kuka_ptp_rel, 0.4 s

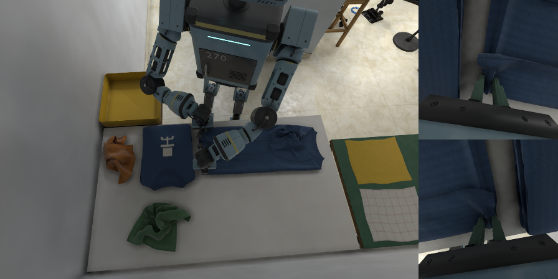R joints 49 22 -73 107 44 -97 57, 320 -57 37, 0 0 -100, 31 -95 0, 16. L joints 73 -1 -83 46 -114 76 -114, 530 12 37, 0 -1 -100, -31 95 -1, 18. Torso joints 509. Base. Camera 756 90 1114, -34 -9 -94, -26 96 1

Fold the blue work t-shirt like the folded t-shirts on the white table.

R: PTP_REL {A1 -0.01, A2 -0.25, A3 -0.03, A4 -0.12, A5 -0.06, A6 0.01, A7 0.05}
R: GRIP(13.2)
L: PTP_REL {A1 0.05, A2 0.30, A3 -0.22, A4 0.59, A5 -0.17, A6 0.29, A7 0.37}
L: GRIP(13.8)
